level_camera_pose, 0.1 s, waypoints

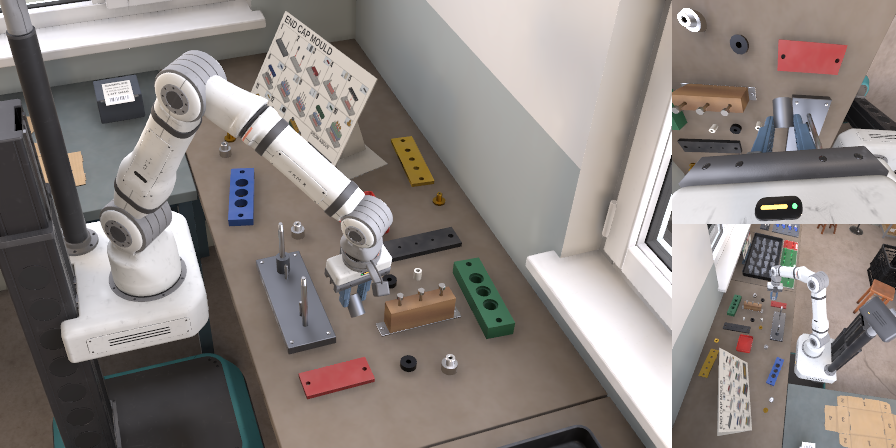R 27 1126 1114, -9 98 18, -89 0 -45, 26. Base. Camera 2015, 0 65 76, 100 0 0
R507781528491598518411500455026 B500500500

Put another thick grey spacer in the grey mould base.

R499775532480587545408500460000
